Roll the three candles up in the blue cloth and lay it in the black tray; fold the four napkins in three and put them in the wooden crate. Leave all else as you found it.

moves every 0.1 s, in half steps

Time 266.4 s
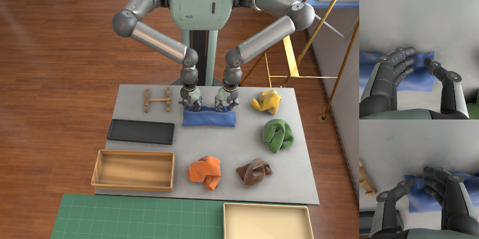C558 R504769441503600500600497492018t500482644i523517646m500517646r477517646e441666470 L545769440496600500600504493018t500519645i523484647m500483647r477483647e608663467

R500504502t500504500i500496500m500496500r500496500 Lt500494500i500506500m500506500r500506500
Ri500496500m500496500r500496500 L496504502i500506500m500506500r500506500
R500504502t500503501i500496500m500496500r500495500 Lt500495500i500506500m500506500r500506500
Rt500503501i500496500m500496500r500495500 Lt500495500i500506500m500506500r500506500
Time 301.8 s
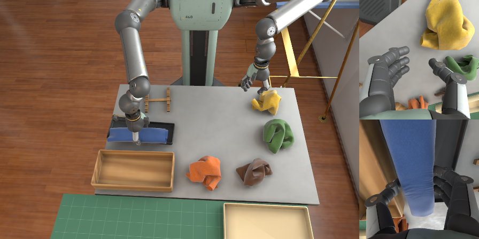C558 R446754395500600502509498600061t500456645i523533647m500534646r477536646e443666469 L576740445501600500579499438039t500529645i523472647m500472647r477472647e632648489

R495516510502502500500
R497516514
R499514518
R499510522
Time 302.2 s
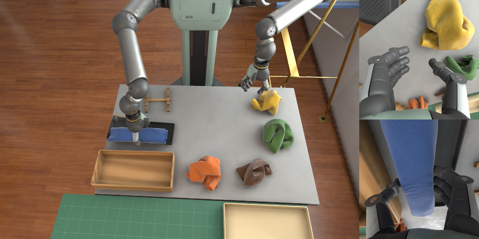C558 R445758398500600503510497599061t500456645i523533647m500534646r477536646e440667470 L576740445501600500579499438039t500529645i523472647m500472647r477472647e632648489

R499508524
R501508524
R501510524 L500498502
R501510524
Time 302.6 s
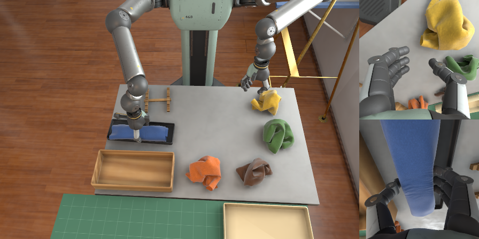C558 R446761402500600503510497599061t500456645i523533647m500534646r477536646e434666472 L576740445501600500579499438039t500529645i523472647m500472647r477472647e632648489

R501508524
R501506520
R501504516
R499502512
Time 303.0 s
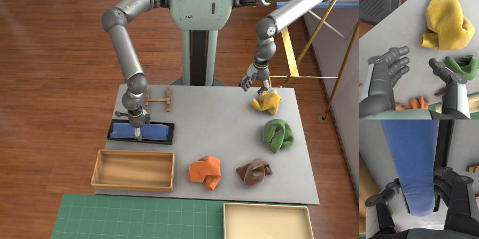C558 R446763406500600503510497599061t500456645i523533647m500534646r477536646e430666474 L576740445501600500579499438039t500529645i523472647m500472647r477472647e632648489

hold
R500498504
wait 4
R500498504
R500500506
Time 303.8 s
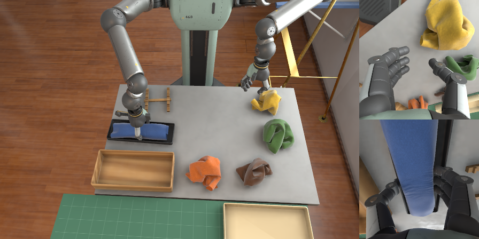C558 R446763406500600503510497599061t500456645i523533647m500534646r477536646e429666474 L576740445501600500579499438039t500529645i523472647m500472647r477472647e632648489

R500502508498498500500
R500502508
R500504508
R500506506
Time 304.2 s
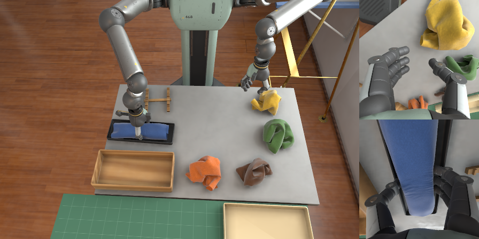C558 R446764408500600503509497600061t500456645i523533647m500534646r477536646e427666474 L576740445501600500579499438039t500529645i523472647m500472647r477472647e632648489

R500508504e498520496
R500508502e496526496
R498508504e502516496
R498506502
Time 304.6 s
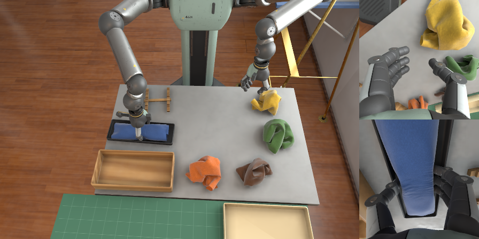C558 R446766408500600502509498600061t500456645i523533647m500534646r477536646e426669474 L576740445501600500579499438039t500529645i523472647m500472647r477472647e632648489

R500504502
R500502502
hold
hold
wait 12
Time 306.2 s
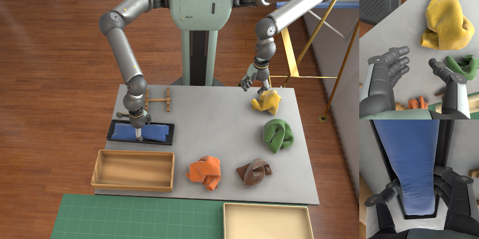C558 R446767408500600503509497600061t500456645i523533647m500534646r477536646e426669474 L576740445501600500579499438039t500529645i523472647m500472647r477472647e632648489

R500498502500500498500
hold
hold
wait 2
R502498502
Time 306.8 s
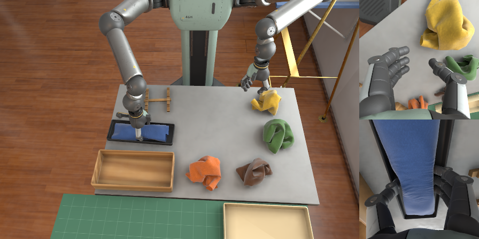C558 R446767408501600503509497600061t500456645i523533647m500534646r477536646e426670474 L576740445501600500579499438039t500529645i523472647m500472647r477472647e632648489

Rt500526496i500487498m500487498r500486498
Rt500524496i500488497m500488498r500487498
R498500502t500523497i500489498r500488498
Rt500518498i500493499m500492499r500492499
Rt500509500i500501500m500501500r500499500
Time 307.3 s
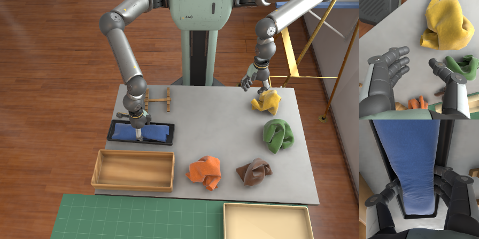C558 R446767407501600503509497600062t500456645i523534647m500535647r477536647e426670474 L576740445501600500579499438039t500529645i523472647m500472647r477472647e632648489

Rt500503500i500506500m500505500r500504500
Ri500506500m500505500r500504500
R500500504i500505500m500504500r500504500
Ri500502500m500504500r500504500
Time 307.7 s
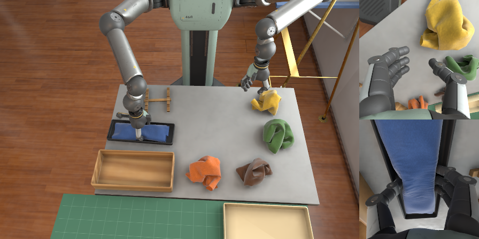C558 R446767407501600503509497600063t500458645i523539647m500539647r477539647e426670474 L576740445501600500579499438039t500529645i523472647m500472647r477472647e632648489

Rt500502501i500502500
hold
Rr500503500
Rt500499500m500503500r500504500
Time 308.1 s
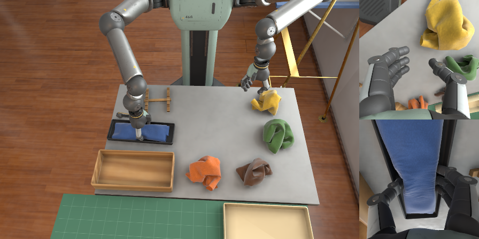C558 R446767407501600502509498600064t500459645i523541647m500540647r477540647e426670474 L576740445501600500579499438039t500529645i523472647m500472647r477472647e632648489

R500494502m500503500
R498486502t500498500m500503500r500504500
R498474502t500496500i500502500m500504500r500505500
R500466502t500497500i500501500m500501500r500501500
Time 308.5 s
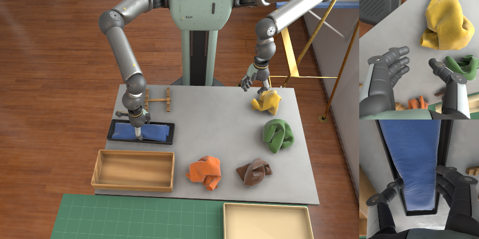C558 R446764407501600503509497600069t500457645i523542647m500544647r477544647e426668474 L576740445501600500579499438039t500529645i523472647m500472647r477472647e632648489

R500460502500500502500t500497500i500503500m500501500r500501500
R502458502
R508460508
R515462513
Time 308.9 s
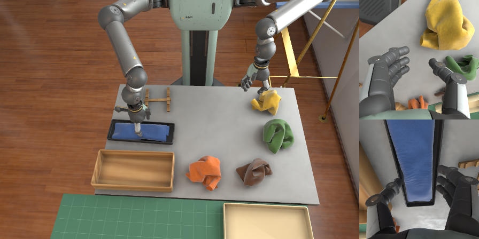C558 R447755408500600503509497600071t500455645i523544647m500544647r477544647e427664475 L576740445501600500579499438039t500529645i523472647m500472647r477472647e632648489

R519466517r500499500
R521466517
R523468519
R523470519
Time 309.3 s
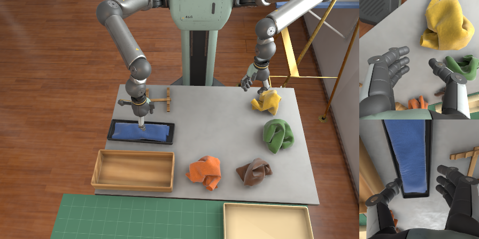C558 R452749411500600503509497600071t500455645i523544647m500544647r477544647e426659477 L576740445501600500579499438039t500529645i523472647m500472647r477472647e632648489

R521472517
R519472515e508478506
R515478513e512474505
R511484509e512482503
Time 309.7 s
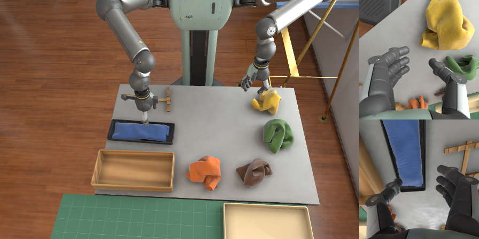C558 R456744414500600503509497600071t500455645i523544647m500544647r477544647e427654479 L576740445501600500579499438039t500529645i523472647m500472647r477472647e632648489

Re510492499
R500496502
R500498502
hold
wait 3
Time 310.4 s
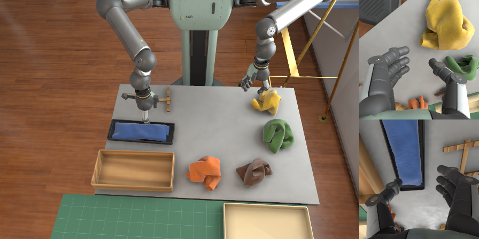C558 R457743414500600503509497600071t500455645i523544647m500544647r477544647e428653479 L576740445501600500579499438039t500529645i523472647m500472647r477472647e632648489

hold
hold
L500500502500494500500
R498498502 L502504502500488500500
L504508502498480500500
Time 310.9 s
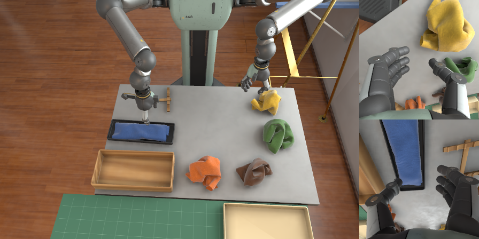C558 R456743414500600503509497600071t500455645i523544647m500544647r477544647e428653479 L576741445501600500582499443039t500529645i523472647m500472647r477472647e632648489

L504510500498474500500
R500498502 L504512500500468502500e500506496
L506512500500466502500
L506512500500464500500
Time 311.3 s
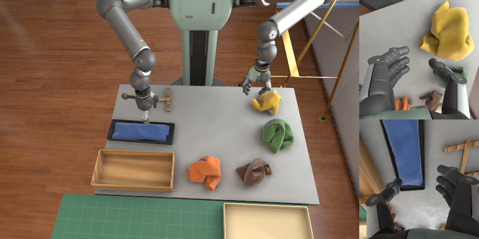C558 R456743414500600503509497600071t500455645i523544647m500544647r477544647e428653479 L577744444500600500594500465039t500529645i523472647m500472647r477472647e633650489

L506514500500464500500
L506512498500464500500
L506512498498464500500
L506514500498464500500
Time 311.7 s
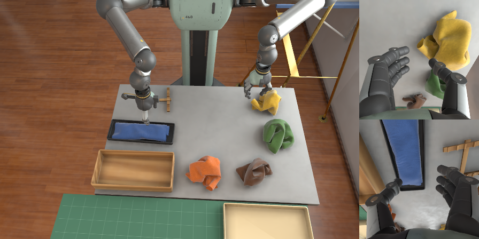C558 R456743414500600503509497600071t500455645i523544647m500544647r477544647e428653479 L579747443500600499600500492039t500529645i523472647m500472647r477472647e634653488

L504514502500466500500r500501500
L504514500500466500500e500508494
L506512498498464502500e498506496
L506512500498464502500
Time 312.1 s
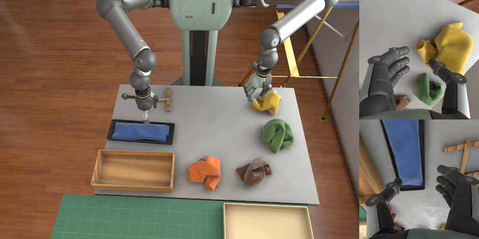C558 R456743414500600503509497600071t500455645i523544647m500544647r477544647e428653479 L580750443500600499598500519039t500529645i523472647m500472647r477473647e635655487

L506514500500466500500
L506524500500472500500
L506536500500480500500
L504544502500490500500
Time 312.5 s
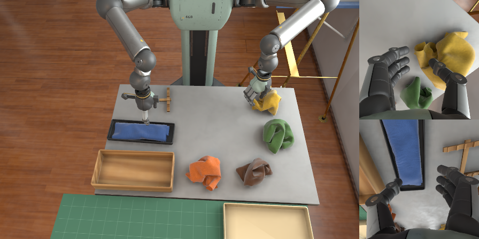C558 R456743414500600503509497600071t500455645i523544647m500544647r477544647e428653479 L581757442500600500593500537039t500529645i523472647m500472647r477473647e635658486

L504546504
L504540504
L502528502
L500514502
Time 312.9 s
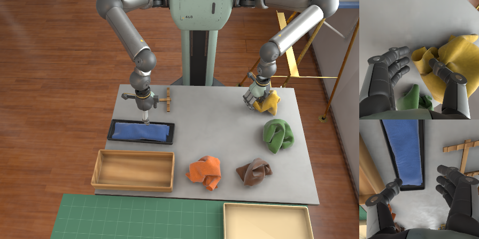C558 R457743414500600503509497600071t500455645i523544647m500544647r477544647e428653479 L582765443500600500593500537039t500529645i523472647m500472647r477473647e636663484

hold
hold
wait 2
Lt500497500i500503500m500503500r500503500
Lt500495500i500505500m500505500r500505500
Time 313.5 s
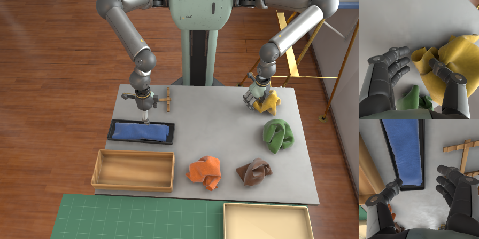C558 R456743414500600503509497600071t500455645i523544647m500544647r477544647e428653479 L582765443500600500593500537039t500529645i523472647m500472647r477473647e636663484

Lm500505500r500505500
Lt500495500i500505500m500505500r500505500
Lt500495500i500505500m500505500r500505500
Lt500495500i500505500m500505500r500505500
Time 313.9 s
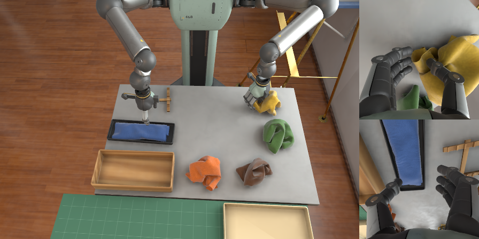C558 R456743414500600503509497600071t500455645i523544647m500544647r477544647e428653479 L582765443500600500593500537028t500524645i523478647m500478647r477479647e636663484

Lt500495500i500505500m500505500r500506500
Lt500495500i500505500m500505500r500506500
Lt500495500i500505500m500505500r500506500
Lt500496500i500505500m500505500r500506500
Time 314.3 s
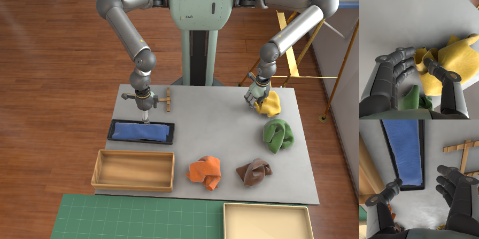C558 R456743414500600503509497600071t500455645i523544647m500544647r477544647e428653479 L582765443500600500593500537015t500518645i523485647m500485647r477486647e636663484

Lt500496500i500505500m500505500r500506500
Lt500496500i500505500m500505500r500506500
Lt500496500i500505500m500506500r500506500
Lt500495500i500505500m500506500r500506500
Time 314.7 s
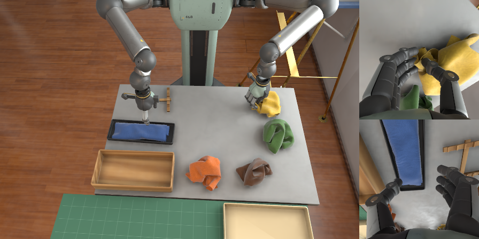C558 R456743414500600503509497600071t500455645i523544647m500544647r477544647e428653479 L582765443500600500593500537007t500514645i523489647m500490647r477492647e636663484

Li500505500m500506500r500506500
Lt500495500i500505500m500506499r500505499
Lt500495500i500505500m500507499
Lt500494500i500505500
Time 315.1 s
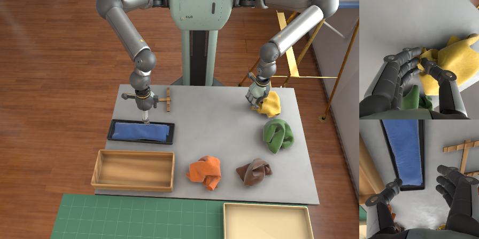C558 R456743414500600503509497600071t500455645i523544647m500544647r477544647e428653479 L582765443500600500593500537000t500511646i523496647m500493648r477499647e636663484

Lt500496498i500502499m500505498r500502499
Lt500489495i500504498m500509496r500505498
Lt500483491i500507496m500513494r500508496
Lt500481491i500507497m500514494r500508497
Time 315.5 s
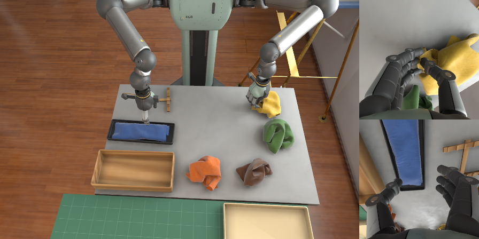C558 R456743414500600503509497600071t500455645i523544647m500544647r477544647e428653479 L582765443500600500593500537000t500510646i523500646m500493648r477502645e636663484

hold
hold
hold
hold
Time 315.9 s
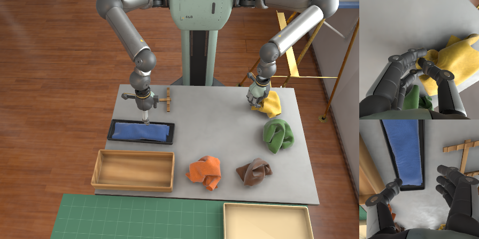C558 R456743414500600503509497600071t500455645i523544647m500544647r477544647e428653479 L582765443500600500593500537000t500506645i523506643m500490649r477508643e636663484

hold
hold
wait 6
R504496506498500496500i500499500m500499500 L498486500498502500500
R509492512498500492500t500501500m500498500r500498500 L494470500496502500500
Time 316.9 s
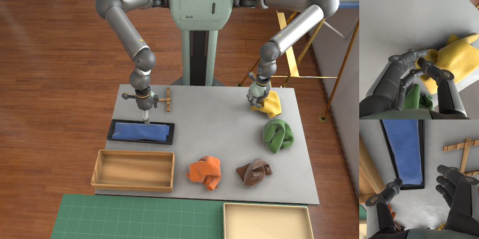C558 R457743414502600502509498600071t500455645i523544647m500544647r477544647e427653480 L582763442500600499593501536000t500506644i523506643m500489650r477508643e636663484

R511488519497500488500t500502500m500499500r500499500 L490452501494504500500e494474508
R517486523497500484500t500508499i500496500m500496500r500496500 L488440499494506498500
R520484525497500482500t500502500i500497500m500497500r500497500 L486430497494508498500
R524482525497498480500t500502500i500498500m500498500r500498500 L486424495492508500500
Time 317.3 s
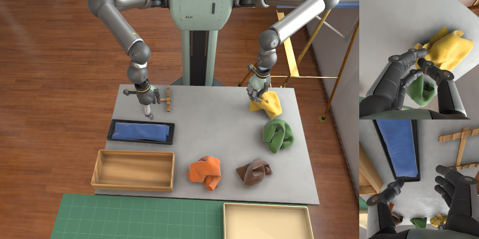C558 R462740419513599500508499600064t500459645i523541647m500540647r477540647e419653484 L579750441500600494595502531000t500506644i523506643m500489650r477508643e636657487

R526482525497498478500t500510499i500494500m500494500r500494500 L482424493490510501500
R525482523497500478500t500503500i500497500m500497500r500497500 L480426493490510499500e486462509
R525482521497500478500t500502500i500499500r500499500 L473428490490510499500e478458505
R525482519499498478500t500506499i500496499m500496499r500496499 L471428486490510499500e474454508
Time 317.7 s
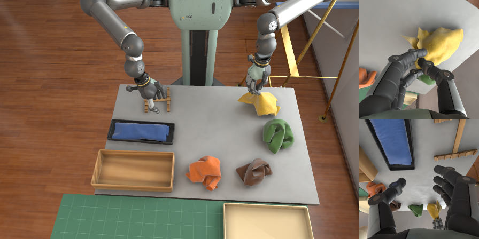C558 R467736423527596497508500600056t500463645i523538647m500537647r477537647e410655489 L575736439500599487597504525000t500506644i523506643m500489650r477508643e634649490

R527484518499498478500t500501500i500499500m500499500r500499500 L469428484488512499500e472456508
R527482518499498478500t500505500i500497500m500498500r500497500 L471428484488512499500e473454512
R527482518499498480500t500499500i500499500r500499500 L471430486488512499500e473458512
R529482518499498480500t500502500 L469430486488512499500e473462510
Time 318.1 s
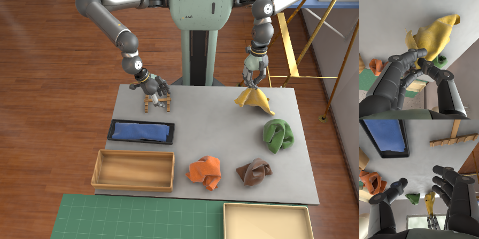C558 R473733426542591497506500600051t500467645i523535647m500535646r477535646e403659493 L569721435499598479599504516000t500505644i523506643m500489650r477508643e629639494

R529484518499500478500t500499500i500498500m500498500r500498500 L467430484488512497500e471462510
R529488518499500476500 L469430482486512497500e465452518
R531490516498500474500 L467432482484514497500e467456520
R531490516498500474500 L467434482484514495500e471466514
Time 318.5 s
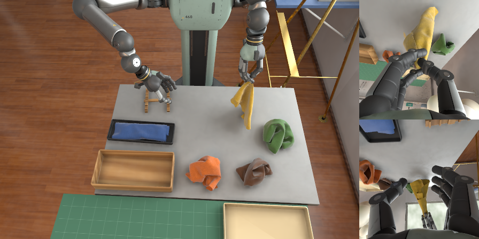C558 R481729430559581496506500600050t500466645i523534647m500534646r477533646e397664497 L561705430499594467600503504000t500505644i523506643m500489650r477508643e622629498

R529492516499500476500 L469438484484514495500e473474510
R527494514499500480500 L473446486486514497500e476478507
R521496511499500484500 L479458487488510497500
R514496507497500488500 L488470493492506498500
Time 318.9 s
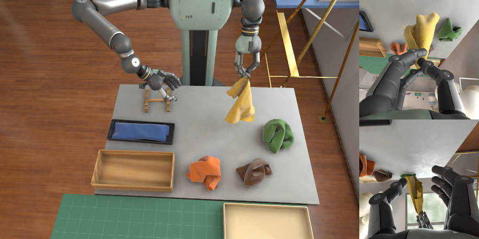C558 R486728432569572495506500600050t500466645i523533647m500534646r477533646e393670500 L555694427498591459600500496000t500505644i523506643m500489650r477508643e617624500

R508496506 L494482496496504500500
R504496504500500498500 L500492500498502500500
hold
L502500504
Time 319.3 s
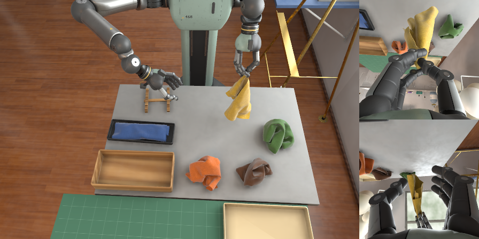C558 R487728432571571495506500600050t500466645i523533647m500534646r477533646e392671500 L555693426498590458600500494000t500505644i523506643m500489650r477508643e617624500

hold
hold
hold
hold
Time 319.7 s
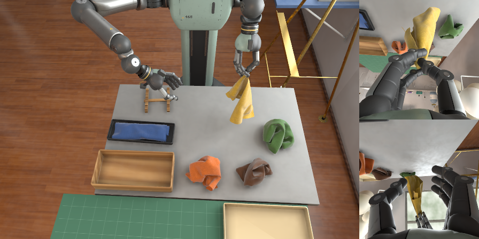C558 R487728432571571495506500600050t500466645i523533647m500534646r477533646e392671500 L554693426498590457600500494000t500505644i523506643m500489650r477508643e617624500

hold
hold
hold
hold
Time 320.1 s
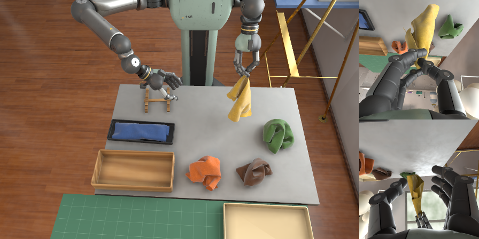C558 R487728432571571495506500600050t500466645i523533647m500534646r477533646e392671500 L554693426498590458600500494000t500505644i523506643m500489650r477508643e617624500

hold
hold
hold
hold
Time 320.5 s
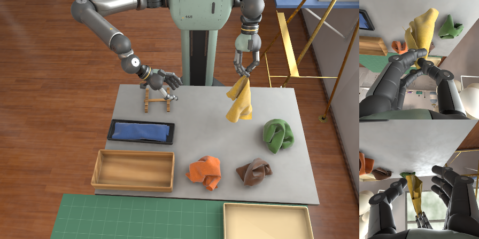C558 R487728432571571495506500600050t500466645i523533647m500534646r477533646e392671500 L555693426498591458600500494000t500505644i523506643m500489650r477508643e617624500

hold
hold
hold
hold
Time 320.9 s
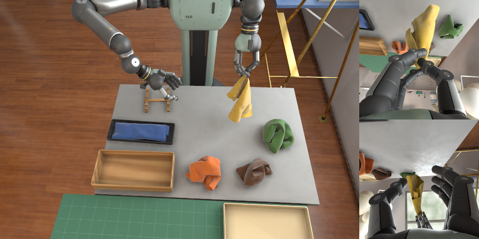C558 R487728432571571495506500600050t500466645i523533647m500534646r477533646e392671500 L554693426498591458600500494000t500505644i523506643m500489650r477508643e617624500

hold
hold
hold
hold
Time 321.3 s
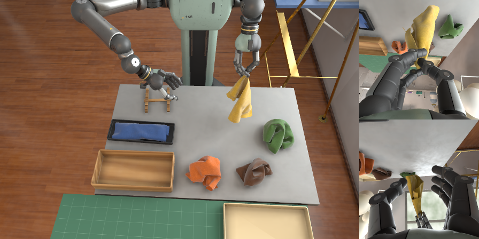C558 R487728432571571495506500600050t500466645i523533647m500534646r477533646e392671500 L554693426498591458600500494000t500505644i523506643m500489650r477508643e617624500

hold
hold
hold
hold
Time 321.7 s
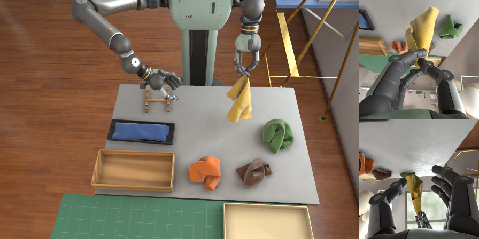C558 R487728432571571495506500600050t500466645i523533647m500534646r477533646e392671500 L554693426498591458600500494000t500505644i523506643m500489650r477508643e617624500

hold
hold
hold
hold
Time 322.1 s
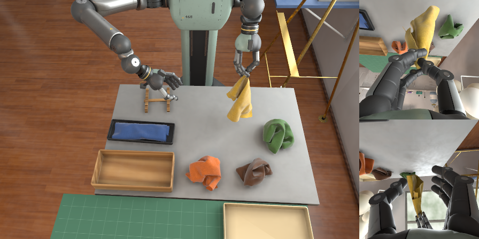C558 R487728432571571495506500600050t500466645i523533647m500534646r477533646e392671500 L554693426498591458600500494000t500505644i523506643m500489650r477508643e617624500

hold
hold
hold
hold
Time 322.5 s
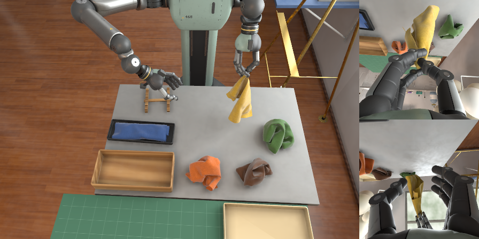C558 R487728432571571495506500600050t500466645i523533647m500534646r477533646e392671500 L554693426498591458600500494000t500505644i523506643m500489650r477508643e617624500

hold
hold
R510496503496504496500i500499500m500499500
R520494507494508494500t500501500i500498500r500499500
R529492512489512491500t500502500i500499500
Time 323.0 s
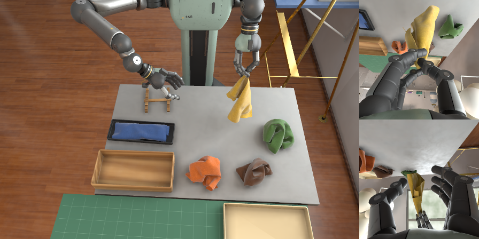C558 R490727433572568490510503599049t500466645i523533647m500533646r477533646e391673502 L554693426498591458600500494000t500505644i523506643m500489650r477508643e617624500

R539488514485516487500t500506499i500497500m500497500r500497500
R547486515483520485500t500501500i500498500r500498500
R551484515481522485500t500504500i500497500r500497500
R553484515481524483500t500500501i500499500m500499500r500499500
